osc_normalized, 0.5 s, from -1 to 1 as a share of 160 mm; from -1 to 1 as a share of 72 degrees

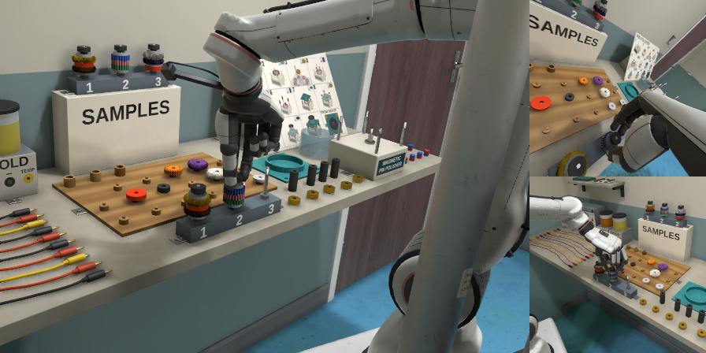R 478 113 95, -2 -1 -100, 76 -65 -1, 30, tips 21 41 176, 33 92 178, 9 92 178, -14 57 94, -30 56 84. Base. Camera -360 558 463, 80 -49 -36, -49 -87 10

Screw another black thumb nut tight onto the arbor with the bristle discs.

[-0.013, 0.005, -0.005, 0.004, 0.005, 0.487, 0.56, 0.000, 0.000, 0.000, 0.000, 0.000, 0.000, 0.000, 0.000, 0.000, 0.000, 0.000, 0.000, -0.002, -0.007, 0.005, 0.000, 0.000, 0.000]
